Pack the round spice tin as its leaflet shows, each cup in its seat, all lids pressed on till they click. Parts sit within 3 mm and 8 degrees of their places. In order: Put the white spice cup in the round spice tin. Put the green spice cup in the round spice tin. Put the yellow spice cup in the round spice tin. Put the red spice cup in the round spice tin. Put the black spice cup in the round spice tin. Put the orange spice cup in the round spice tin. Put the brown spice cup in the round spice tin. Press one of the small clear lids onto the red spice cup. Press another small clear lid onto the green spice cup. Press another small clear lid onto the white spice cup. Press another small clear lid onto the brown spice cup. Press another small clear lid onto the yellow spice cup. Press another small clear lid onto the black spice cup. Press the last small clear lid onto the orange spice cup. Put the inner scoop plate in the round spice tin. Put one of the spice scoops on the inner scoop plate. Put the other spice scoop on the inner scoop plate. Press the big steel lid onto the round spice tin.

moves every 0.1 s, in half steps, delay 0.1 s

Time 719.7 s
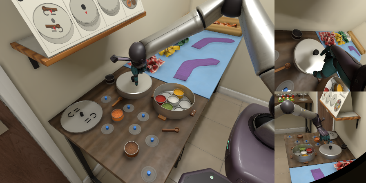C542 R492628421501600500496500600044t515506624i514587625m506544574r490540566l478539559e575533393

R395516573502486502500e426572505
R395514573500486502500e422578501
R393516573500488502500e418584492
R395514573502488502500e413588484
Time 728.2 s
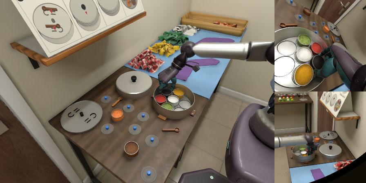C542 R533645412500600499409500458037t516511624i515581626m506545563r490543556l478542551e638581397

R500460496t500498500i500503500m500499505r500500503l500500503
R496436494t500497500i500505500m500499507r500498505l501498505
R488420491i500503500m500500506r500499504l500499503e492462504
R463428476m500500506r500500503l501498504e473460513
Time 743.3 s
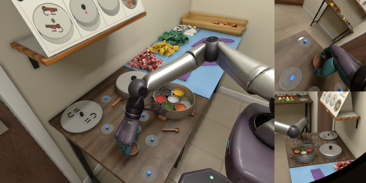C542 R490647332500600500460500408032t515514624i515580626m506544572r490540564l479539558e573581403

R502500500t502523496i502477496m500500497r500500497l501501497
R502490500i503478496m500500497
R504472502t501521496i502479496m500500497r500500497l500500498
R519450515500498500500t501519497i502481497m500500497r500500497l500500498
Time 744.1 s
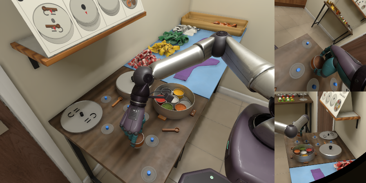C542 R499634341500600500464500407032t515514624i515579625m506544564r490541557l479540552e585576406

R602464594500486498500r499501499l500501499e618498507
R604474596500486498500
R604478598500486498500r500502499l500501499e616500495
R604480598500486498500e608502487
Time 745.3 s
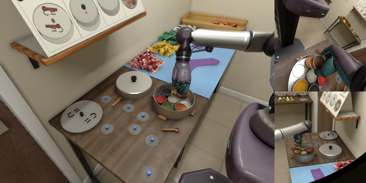C542 R551624391501600501488501401033t515514624i515579625m506545563r490543556l478542551e635574398

R546530542502492498500t502517498
R523528519502496498500
R508518506
hold
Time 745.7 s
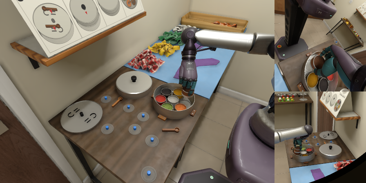C542 R556628397502600501491501400032t515514625i515579625m506545563r490543556l478542551e638576397

hold
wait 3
R500498496
R500498494
hold
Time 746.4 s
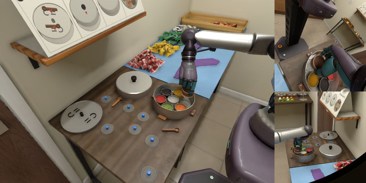C542 R556628397502600501491502400032t515514625i515579625m506545563r490543556l478542551e638576397

hold
hold
R500522496500500502500
R498544496498500502500
R498564496e502540498
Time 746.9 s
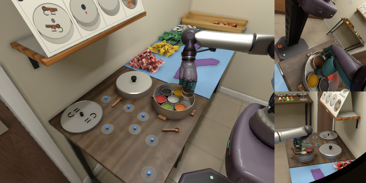C542 R556629396502600502491502400032t515514625i515579625m506545563r490543556l478542551e638576397

R498568496e500542498
R500562496500500502500e498536498
R500550498e498528498
R502536498
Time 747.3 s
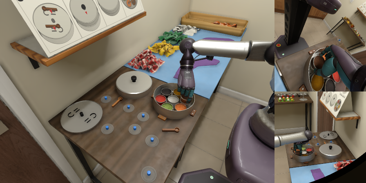C542 R556642396501600500491500400032t515514625i515579625m506545563r490543556l478542551e637584397

R502522498
R502512498
R500504498
hold
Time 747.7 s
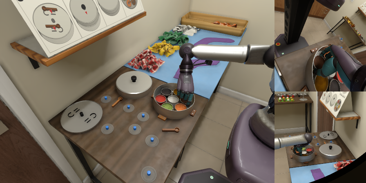C542 R556646396500600500491500400032t515514625i515579625m506545563r490543556l478542551e638586396

hold
Rt500508499i500492499
R500498498t499500500i500499500
R500496498t500498500i500502500
R500492498t500496500i500504500
R500476498t500495500i500505500m500499503r500499502l500499501
R500454498m500500506r500497503l501498505
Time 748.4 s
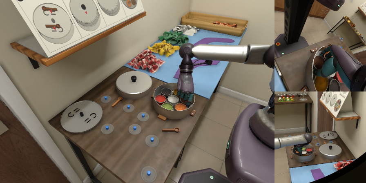C542 R556645396500600501491501400037t515511625i515583625m506545563r490543556l478542551e638585396

R500424498t500498500i500501500m500500506r500498506l500499504e502466502
R502404498m500500506r500499504l501498504e500460502
R502410496m500499505l500499504
R502432496498500500500m500499504r500500502l501499504
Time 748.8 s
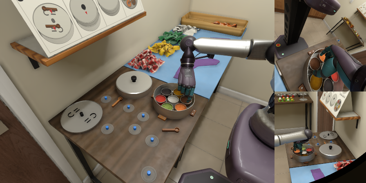C542 R556632396500600501491501400041t515508625i515585625m506544571r490540561l479539556e638578397

R500464498l500500503
R500484498t500501500r500500502
Rr500500502
Rr500500502
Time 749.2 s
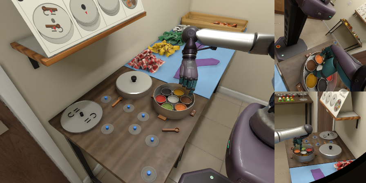C542 R556626396500600500491500400041t515508625i515585625m506543574r490540563l478539559e638576397

Rr500500502
hold
Rt500499500i500501500m500500501
R500498498t500495501i502506501m499501512
Rt500488501i505512501m499514535
Rt500483499i506517499m499537546
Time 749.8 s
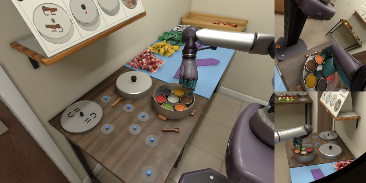C542 R556626396500600500491500400043t515507625i516587626m506543577r490540566l478539559e638576397

Rt500485497i506512498m501557536
Ri504508498m501543517
Rt500496499m501527502
Rm501511499
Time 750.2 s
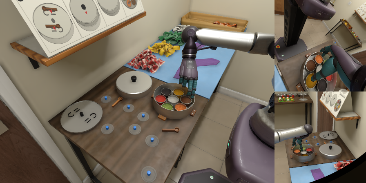C542 R556626396500600500491500400096t515489623i523605624m506598627r490540566l478539559e638576397

hold
hold
R500484496t500511501i500488501m500489499
R495472488m500488500
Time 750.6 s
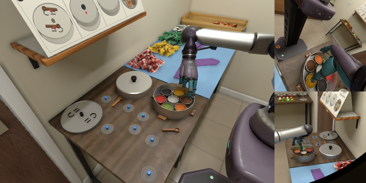C542 R556626396500600500491500400096t515488623i524606624m507606625r490540566l478539559e638576397

R483466467t500514501i500487500m500488500
R468472443t500512500i500489500m500488500e482490509
R450488416t500513500i500488500m500488500e475496513
R442508398t500512500i500488500m500488500e463504518
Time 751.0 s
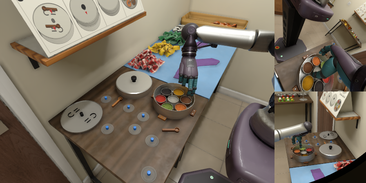C542 R553621390500600500491500400067t515506625i524587625m507588625r490540566l478539559e636573398

R435522389500498500500t500511500i500488500m500488500e453508522
R435526387t500510500i500488500m500488500e441512525
R433528387t500509500i500488500m500488500e433516527
R435528387t500509500i500495500m500495500e425514525
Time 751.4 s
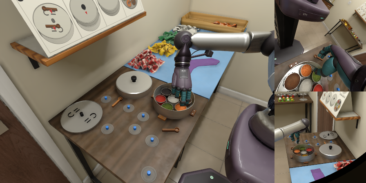C542 R543624374501600500492500400041t515518624i524574625m507574625r490540566l478539559e629574401

R435530385t500505500i500495500m500495500e413512526
R435530385t500504500e405510524
R433530385500498502500i500498500m500498500
R433530387t501509498i499495499m500495499r500500499l501500499
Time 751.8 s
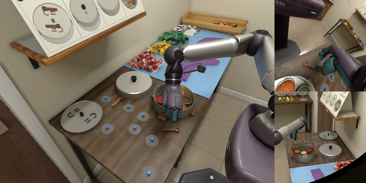C542 R530629352501600500492500400024t515526625i524565625m507566625r490540566l478539559e610576406

R433528387t500502500i500500499m500499500r499500500l501500500
R435530387i500501500
R435530385r500500501l500500501
R435530387m500501500
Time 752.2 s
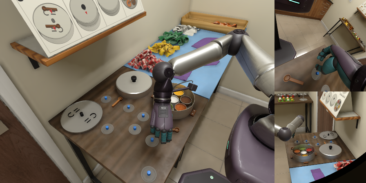C542 R520634335501600500493500400019t515530624i523564625m507564625r490540566l479539559e594575407

R437526395
R444524406500498502500
R457518428
R472512451
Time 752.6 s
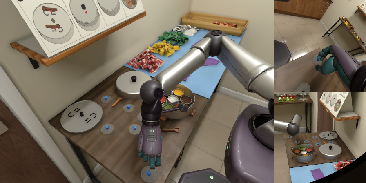C542 R509639317501600500494500400021t515529625i523565625m507565625r490540566l479539560e572574403

R487506475
hold
R500500498
hold
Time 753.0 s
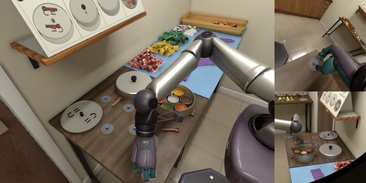C542 R506641310500600500494500400021t515529625i523565625m507565625r490540566l479539560e564574400

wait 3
R502500502
Re510540504
hold
hold
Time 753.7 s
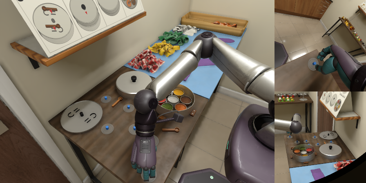C542 R506641311500600500494500400021t515529625i523565625m507565625r490540566l479539560e564576401

hold
hold
R502512498
R502528498
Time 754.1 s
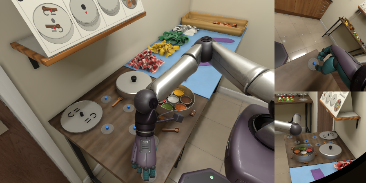C542 R506641311500600500494500400021t515529625i523565625m507565625r490540566l479539560e565579401

R502540498
R500540500t500506500i500495500m500495500
R500534500
R502524500t500506500i500495500m500495500
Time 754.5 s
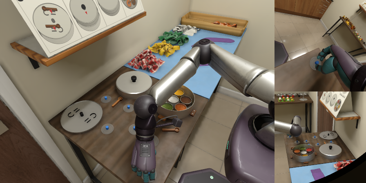C542 R505647310500600500494500400016t515531625i524563625m507563625r490540566l479539560e564582400

Rt500505500i500495500m500495500
Rt500505500i500495500m500495500
Rt500503500i500495500m500495500
Rt500503499i500498499m500499499
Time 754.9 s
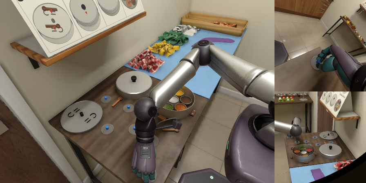C542 R506649310500600500494500400006t515536625i524558626m507557626r490540566l479539560e564583400

Rt501509497i499496498m499497498r500500499l500500499
Rt501516494i498494497m499494497r500500497l500500497
R502490502t502518493i498491497m499492496l501500497e506506502
R502474504r500500497
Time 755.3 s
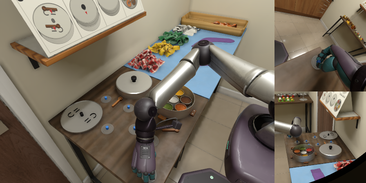C542 R506649310500600500494500400004t515538624i524558625m506556625r490540564l479539558e564583400

R507454524r500500497l501501497
R515442557i498490496r500500497
R522440591500502500500r500500497l500500498e581478526
R527448617r500500497l500500498e599482528
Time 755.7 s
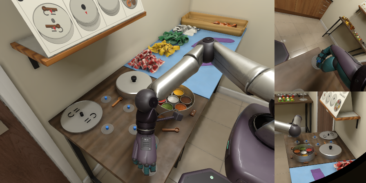C542 R507642316500600500494500400003t515538624i524557625m506556625r490540561l479540555e568581402

R530456629e601488522
R532462635e599490516
R532464635r500501498l500501498e593492510
R532468635502502498500
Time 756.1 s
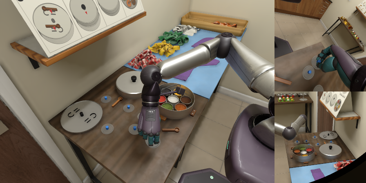C542 R512634341500600500493500400003t515538624i524557625m506556625r491540558l479540553e590578407

R532468635e574488503
R532468637m500493497r499501499l500501499e564488501
R532468637e554492500
R530466637
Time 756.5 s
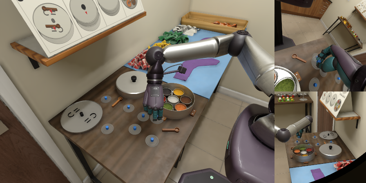C542 R517628365500600501492501400003t515538624i524557625m506556625r490541556l478542551e602576407

R530474635502502498500r500502499
R530480637e528488497
R530498627e516502499
R527522611
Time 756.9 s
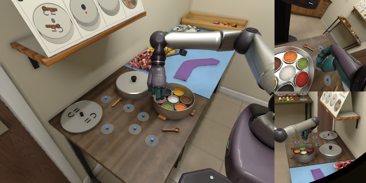C542 R521625386501600501491501400003t515538624i524557625m506556625r490543556l478542551e607574406

R520538581
R512546548
R505534520
hold
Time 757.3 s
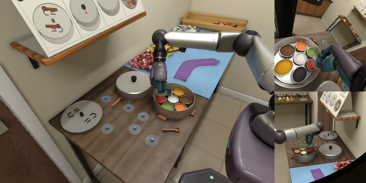C542 R524631399501600501491501400003t515538624i524557625m506556625r490543556l478542551e608577406

R500506500
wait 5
R502498496
hold
hold
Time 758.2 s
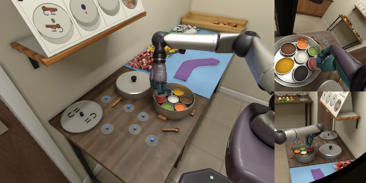C542 R524632400501600501491501400003t515538624i524557625m506556625r490543556l478542551e608577406

hold
R500512498500500498500
R498526498
R498538498498500496500e488526501
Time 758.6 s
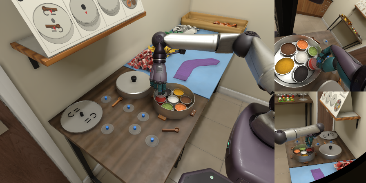C542 R524633399502600501491501400003t515538624i524557625m506556625r490543556l478542551e608578406

R500538498
R502532498
R502526498
R500524498
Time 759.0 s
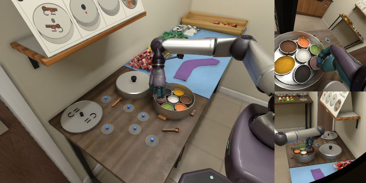C542 R524640399503600500491500400003t515538624i524557625m506556625r490543556l478542551e606581406

R500524498
hold
R500518498
Ri498492497
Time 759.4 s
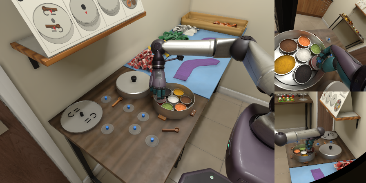C542 R524641399503600500491501400003t515538624i524557625m506556625r490543556l478542551e606582406

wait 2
R500510498t501509498i499496499m500497499
R500504498t500499500i500499500m500499500
R500498498t500498500i500502500m500502500
R500490498t500496500i500504500m500504500
R500474498t500492500i500508500m500509500r500499502l500499501
R500456496t500492500i500508500m500509500r500497503l501498505e506482500
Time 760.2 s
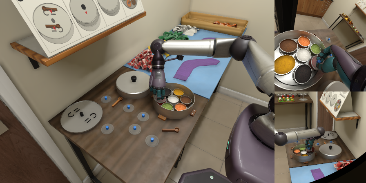C542 R524641399503600500491500400010t515535624i524561625m506559625r490543556l478542551e606581406

R493442488t500495500i500504500m500505500r500498506l500499504e500478504
R483440473500498502500r500499504l501498504
R460458446500492502500i500499500l500499504
R438484421500488502500r500500502l501499504
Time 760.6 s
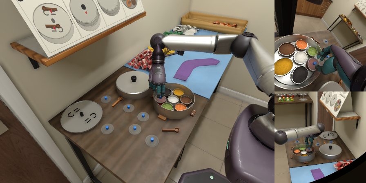C542 R523633398503600500491501400022t515529624i524566625m506565625r490541561l478540555e606578407

R424510401500486502500r500500502
R417526394500486502500r500500502
R417534390500484502500r500500502e404532494
R417536390498484502500r500500502e399536488
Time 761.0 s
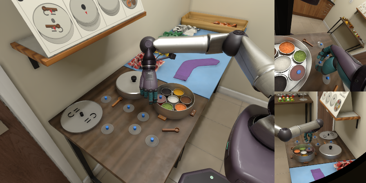C542 R509633381502600501500501400022t515528624i524565625m506565625r490541564l479539559e590578407

R421534395498486502500r500500502e401532484
R428530405500488502500e411520482
R445524426500490504500e429518483
R462514448500492504500
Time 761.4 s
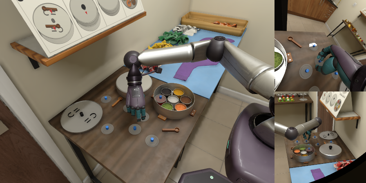C542 R496639363501600500509500400022t515528624i524565625m506565625r490540566l479539559e574582404

R481506473
R493502488
hold
hold
